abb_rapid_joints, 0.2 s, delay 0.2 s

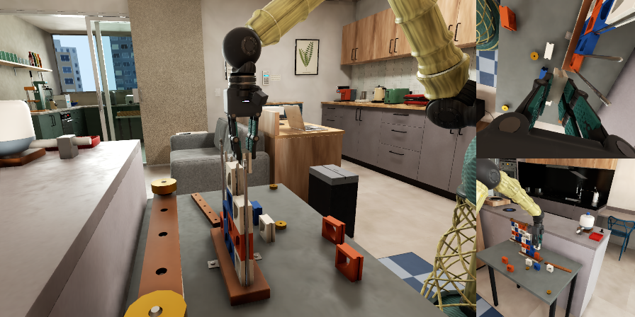R joints 147 11 -10 92 -5 -54 100, 778 -410 212, 0 -1 -100, 93 -36 0, 22. Torso joints 497. Base. Camera 1145 106 350, -55 -80 -24, -82 57 -3
MoveAbsJ [146.9,10.6,-9.9,92.0,-4.6,-53.6,99.6], vmax, fine, tool0;
g_MoveTo 21.7;
Set_torso [496.6];
Set_base [0.0,0.0,0.0];

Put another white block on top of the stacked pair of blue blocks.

MoveAbsJ [145.4,7.0,-6.3,81.3,-2.5,-63.6,102.7], vmax, fine, tool0;
g_MoveTo 12.8;
Set_base [-0.1,0.0,0.0];
